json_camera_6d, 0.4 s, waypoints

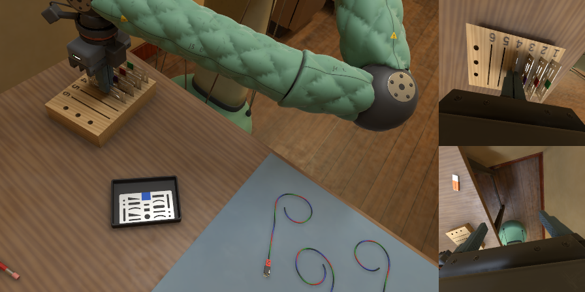R -566 -302 531, -16 58 80, -79 -57 25, 110. L -228 -124 688, -16 58 80, 48 -66 58, 1. Camera 581, 16 -58 -80
{"right": {"position": [-0.566, -0.302, 0.531], "rotation": [-0.596, 0.589, -0.545, -0.786, -0.567, 0.247], "gripper": 0.110}, "left": {"position": [-0.228, -0.124, 0.688], "rotation": [-0.860, -0.481, 0.170, 0.483, -0.661, 0.575], "gripper": 0.001}}

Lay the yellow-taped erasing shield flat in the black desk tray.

{"right": {"position": [-0.566, -0.302, 0.531], "rotation": [-0.596, 0.588, -0.546, -0.786, -0.567, 0.248], "gripper": 0.110}, "left": {"position": [-0.216, -0.150, 0.641], "rotation": [-0.871, -0.461, 0.170, 0.463, -0.655, 0.597], "gripper": 0.000}}
